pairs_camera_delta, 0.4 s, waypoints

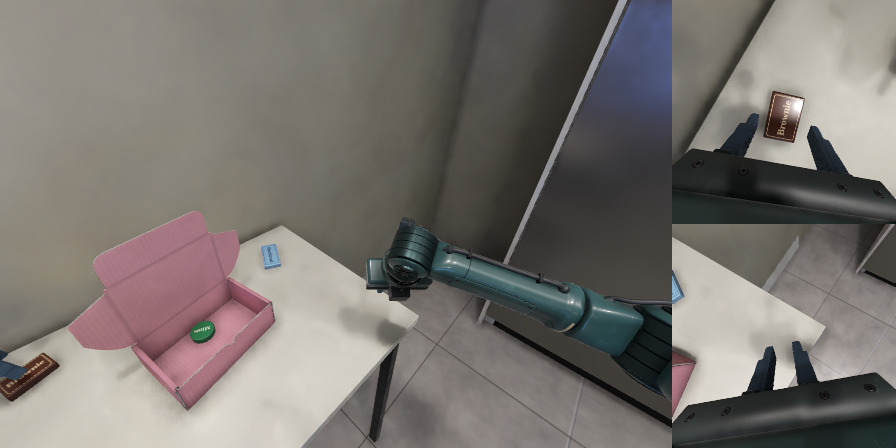R 111 135 580, 0 45 89, 100 0 0, 24. L -643 273 529, 11 69 72, 91 22 -36, 68. Base. Camera 1361, 0 -84 -55

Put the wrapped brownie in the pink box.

R: position x=+0 y=+0 z=+0 | L: position x=+4 y=+28 z=+23 grip=-3 | base forward=+0 left=+0 turn_left=+0.0
